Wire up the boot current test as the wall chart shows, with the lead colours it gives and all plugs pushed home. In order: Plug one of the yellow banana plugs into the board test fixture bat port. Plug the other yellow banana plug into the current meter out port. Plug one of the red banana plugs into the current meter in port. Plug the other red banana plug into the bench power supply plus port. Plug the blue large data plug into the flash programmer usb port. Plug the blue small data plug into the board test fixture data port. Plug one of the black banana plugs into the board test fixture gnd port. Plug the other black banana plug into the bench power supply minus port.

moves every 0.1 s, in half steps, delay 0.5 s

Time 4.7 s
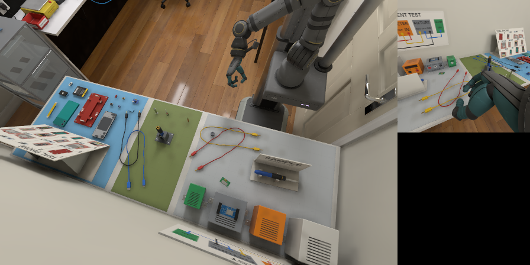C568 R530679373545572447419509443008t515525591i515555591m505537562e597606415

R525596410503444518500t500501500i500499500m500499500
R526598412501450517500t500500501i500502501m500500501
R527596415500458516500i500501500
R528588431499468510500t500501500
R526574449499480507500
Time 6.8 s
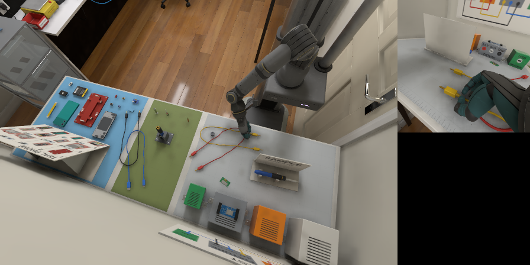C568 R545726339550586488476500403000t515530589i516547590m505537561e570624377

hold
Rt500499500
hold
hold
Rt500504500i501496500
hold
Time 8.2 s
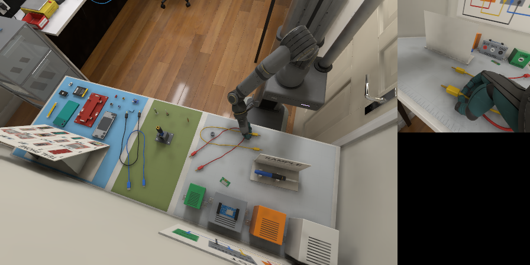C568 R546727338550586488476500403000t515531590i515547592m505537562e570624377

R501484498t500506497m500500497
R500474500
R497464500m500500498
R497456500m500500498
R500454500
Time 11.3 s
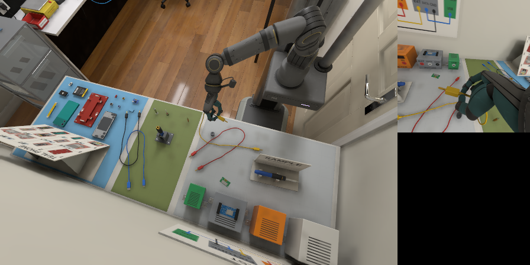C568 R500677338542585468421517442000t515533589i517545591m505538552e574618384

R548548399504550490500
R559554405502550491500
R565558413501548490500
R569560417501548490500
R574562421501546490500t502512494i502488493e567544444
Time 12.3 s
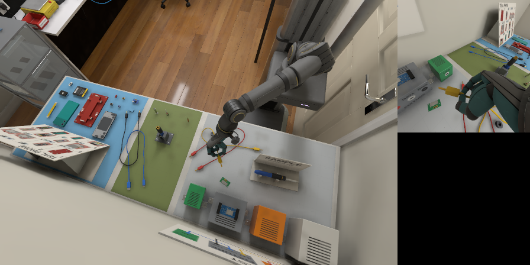C568 R506691298526582450406533506000t515533589i516545591m505538552e587631360

R572582457498530493500
R548584457500524494500
R519568450498516496500
R499544446
R491520458498504499500t501507497i501493496
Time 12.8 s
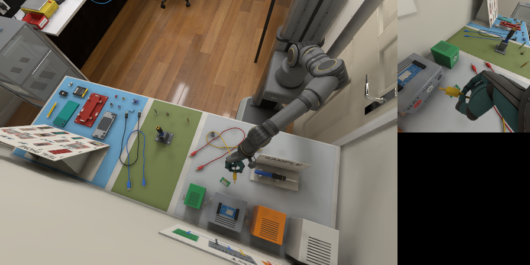C568 R524704285515581443413539532000t514533590i516545591m505538552e602640352

Rt501508496i501491495
Rt502510495i502490494
Rt501506497i500493496
hold
hold
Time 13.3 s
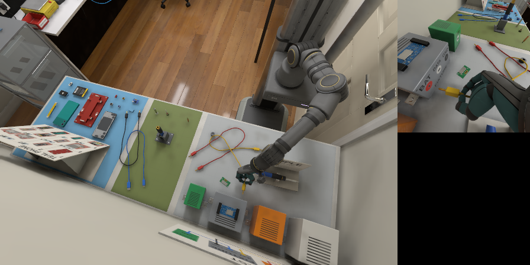C568 R531718275510580440420542543000t514533590i516545591m505538552e602652347

hold
R499500502500502500500
R500500500503506500500
R500500500506510500500
R498498499507512498500
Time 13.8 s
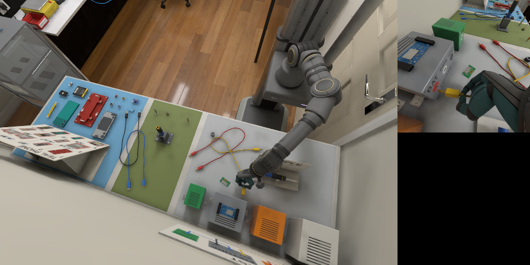C568 R531718273510580440420542543000t513533590i516545591m505538552e601653347

R498498499508514497500
R498500499508514497500
R498500499507514498500
R500500500505512497500
hold
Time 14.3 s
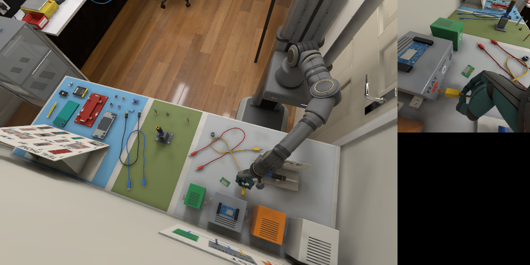C568 R531718273507581442422541547000t513533590i516545591m505538552e600654347

hold
hold
hold
R497500497
R497500495500502500500
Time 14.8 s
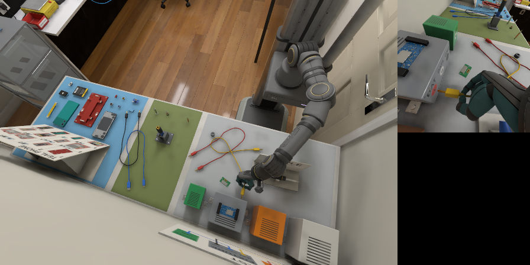C568 R530719272504583445428540556000t513533590i516545591m505538552e598658346

R495500490
R495500490
R493498486
R493498486
R495498488
hold
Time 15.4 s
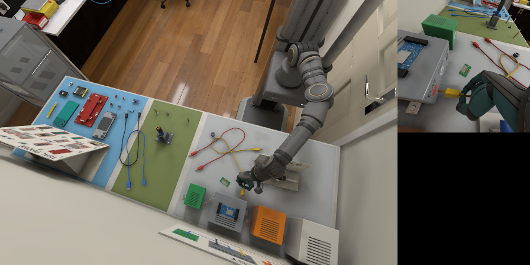C568 R530719272504584445428540557000t513533590i516545591m505538552e596659346

Rt503508496i502492495
Rt503509496i502491495
Rt503511495i502490494
Rt503512494i502488493
R500500494t504516490i503485489
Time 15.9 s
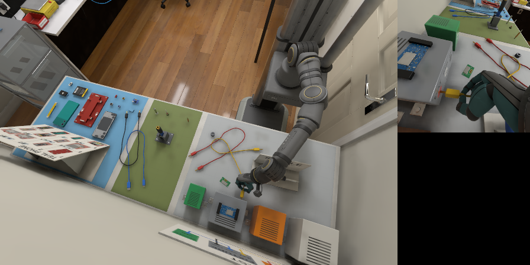C568 R529719270503584445428540557000t513533589i516545591m505538552e593661346

R498500490t504516490i503484489
R496500486
R494500482
R494500482
R496498480
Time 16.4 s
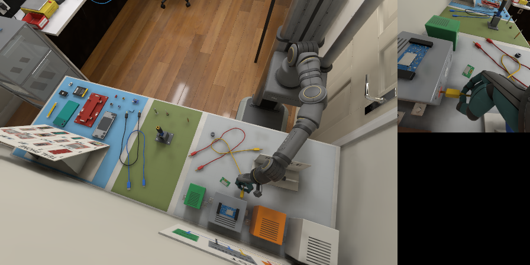C568 R529719270503584445428540557000t513534589i516545591m505538552e593661346

R497498479
hold
hold
hold
R497500492499498502500
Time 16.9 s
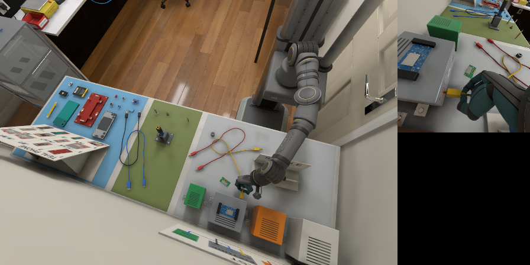C568 R529719268503584446429540558000t512535588i516545591m505538552e588664346

hold
hold
hold
R498498496
R501498498
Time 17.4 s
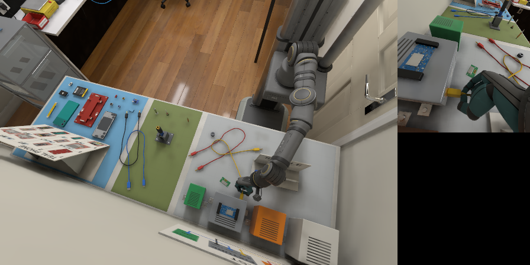C568 R529719266503584445429540558000t512535588i516546591m505538552e586666347

R502498501
hold
R500498503
hold
R500498500
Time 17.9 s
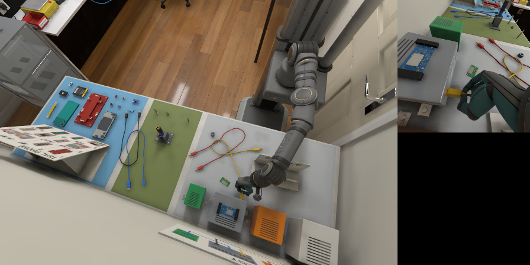C568 R529719267503583445428540557000t512535588i516546591m505538552e588665346

Rt504513492i503485490
Rt504509496i502489494
hold
Rt504508496i502491494m500500501
R498500499t503501499i501497498m500499504
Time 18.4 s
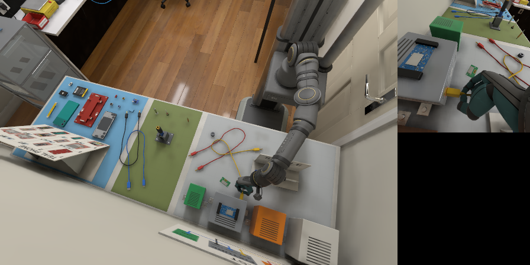C568 R529719267503583445428540557000t512535588i516545591m505538552e589664346

Rt502494501i499505500m500498505
Rt502491502i499508501m500499506
Rt502491501i499508500m500500505
Rt502492502m500500504
Rt503494502i500501500m500501504
hold
R499498502t500501500
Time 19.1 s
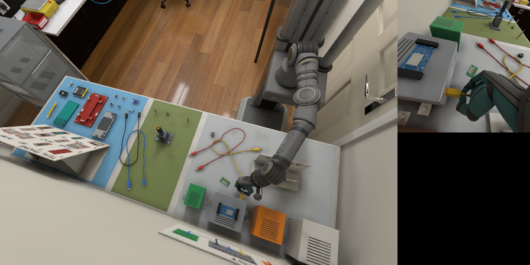C568 R529719267503583445428540557000t513531589i515549591m505536557e589664346

hold
R501486508
R500470518
R500440527
R498408533e536438507
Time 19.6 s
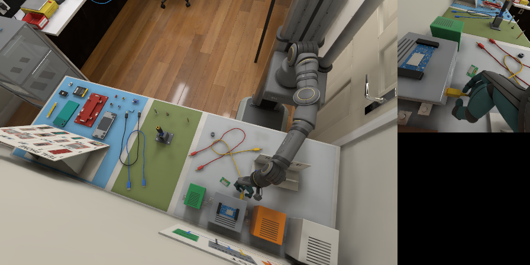C568 R529719267503583445428540557009t516523591i515553592m505537562e589664346

R498392530e526442510
R497396521
R499422510
R499456504
hold
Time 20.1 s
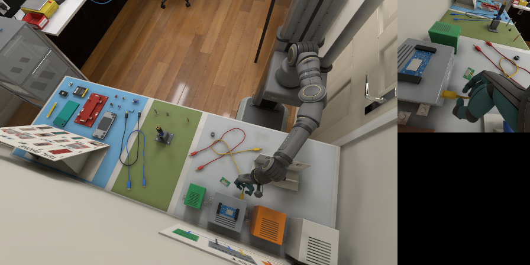C568 R529711270503583445428540557008t515525591i515553592m505537563e594657347

R499494502
hold
hold
hold
hold
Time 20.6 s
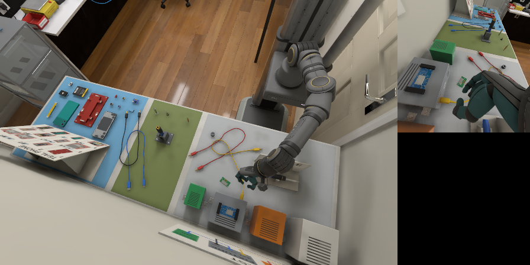C568 R528697273503583445428540557008t515525591i515553592m505537563e595651348

B503497500
B513489500
B526479500
B535472500
B537470500
B531474500
B520483500
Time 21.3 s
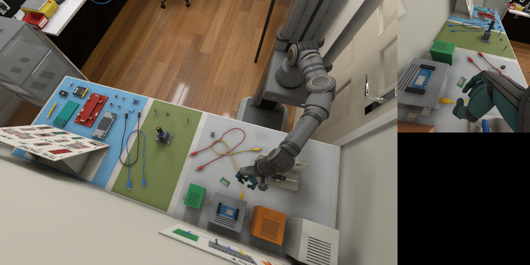C568 R528696272503583445428540557008t515525591i515553592m505537563e593651347

hold
hold
hold
hold
hold
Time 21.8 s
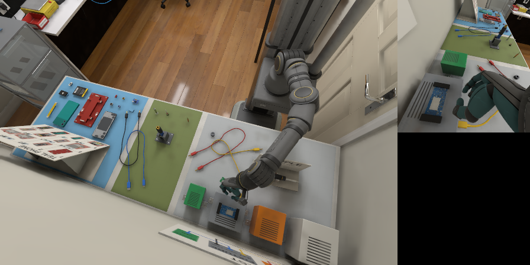C568 R509697261503583445428540557008t515525591i515553592m505537563e575651336

hold
hold
R507504517506490500500
R515508532511480499500
R525514551520464496500
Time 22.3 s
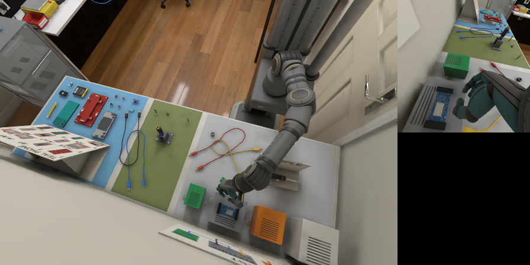C568 R509696260503583445428540557008t515525591i515553592m505537563e575651336

R530518560524452494500
R531520564528442492500
R531520564526438491500
R530518560525436490500
R528518559520434489500
R526516555515434489500
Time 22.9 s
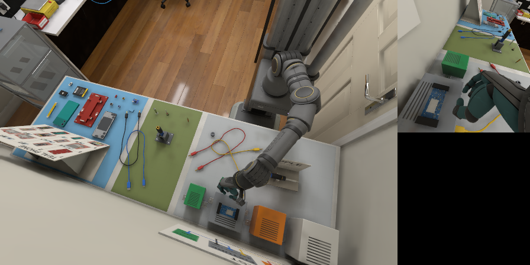C568 R512698266510587451422537550008t515525591i515553592m505537563e581646338

R526516552509434487500
R525516551503436487500e494456532
R525514551499436489500
R523514549492436491500
R523514549488436492500
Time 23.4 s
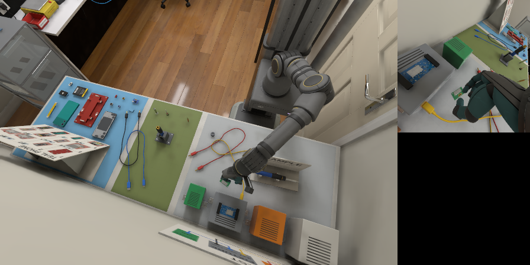C568 R518702279532592476409537518008t515525591i515553592m505537563e584636343

R523516549482436493500
R525516551477436496500
R525516551473436498500
R526514552469436499500
R528516553465436501500
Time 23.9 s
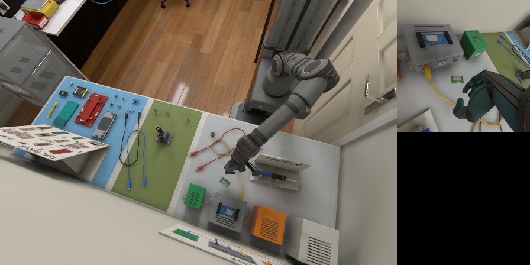C568 R524705290546589494413543477008t515525591i515553592m505537563e581626350

R528516556462436504500
R528518559459436507500
R531518562458438509500
R533522563460440510500e473494525
R534524561462446510500
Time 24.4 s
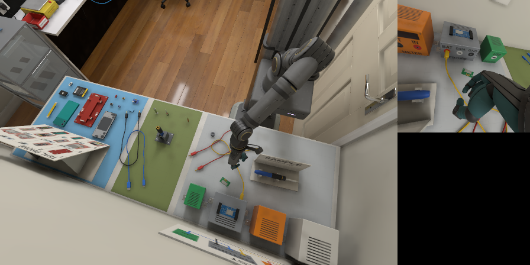C568 R529709300549587500434537435008t515525591i515553592m505537563e573617362

R535532551471458509500
R531536538481472507500
R523528523489484504500
R511516512496492502500
hold
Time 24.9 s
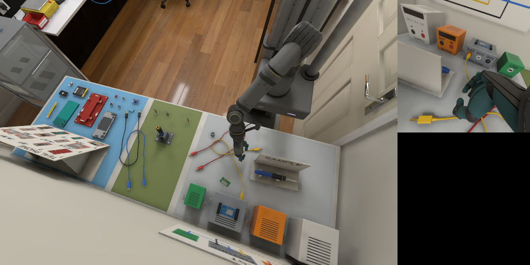C568 R536713312546589496467512406008t515525591i515553592m505537563e566614370

hold
hold
hold
R507514495t500504500i500497500
R515528492500498500500t500503498i500496498m500500499
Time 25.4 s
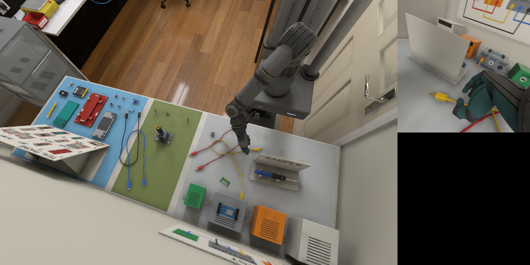C568 R541718319543590492483500401008t515525591i515553592m505537563e564615369

R521542491t500501500i500498500m500499500
R521542494t500500499i500498499
R515536498t500505498i501494497m500500498
R511528499t500502500i500499500m500501500
R507516498t501504499i501496499m500500499
R507510498t500499502i499503502m500500501
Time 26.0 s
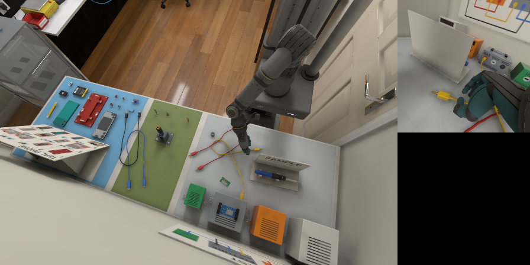C568 R542722318543590493484500401004t515528590i515550591m505537562e563616367

hold
R506504500
hold
hold
hold
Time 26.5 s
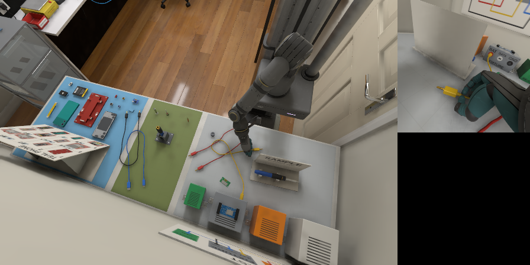C568 R545727317543590493484500401000t515531589i516547590m505536561e562619364

Rt500502501i500498501
Rt500504501i501496501
Ri501495500
Rt500504500i501495500
Rt500502498i500497498
Rt501508495i502491494m500500498
Rt502514491i503486490m500500497
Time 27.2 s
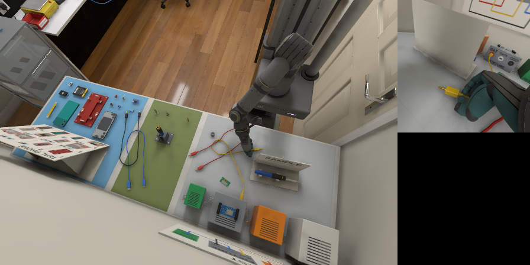C568 R545727317543590493484500401000t515531590i515549592m505537562e562619364

Rt502515491i502486490
R498500499i500487492m500500497
R498496499m500500497
R498490499
R498480499m500500497
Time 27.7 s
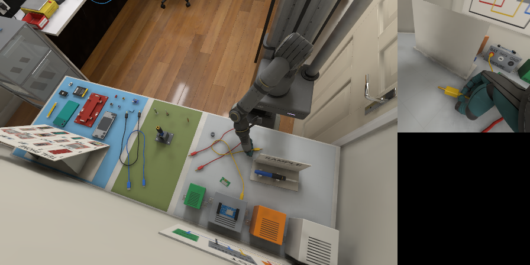C568 R546727317543590493484500401000t515533590i519546591m505537561e562619364

R498468499t502511494i502490494
R498458499t501506497i501494497m500500498
R500454500m500500498
R500456500
R500464500m500501498
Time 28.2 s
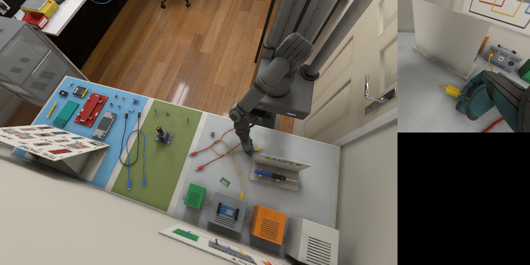C568 R546727317543590493484500401000t514533590i516545591m506537557e562618365

hold
hold
R500496500
hold
hold
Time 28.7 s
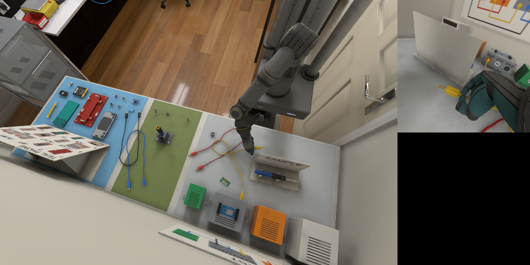C568 R546719317543590493484500401000t514533590i516545592m506537554e566614371

hold
R486486498504506498500
R473472498510512498500
R453460496515522498500
R436460495520530499500
R424464487525538498500
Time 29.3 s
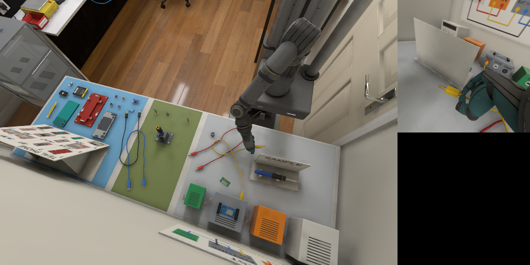C568 R546717317543590493484500401000t514533590i516545592m506538553e566613372

R419468477530544499500
R431474461531548501500
R444480446531550503500
R460484433530550505500t502508496i502493496
R474486427529550507500t502509495i502492495
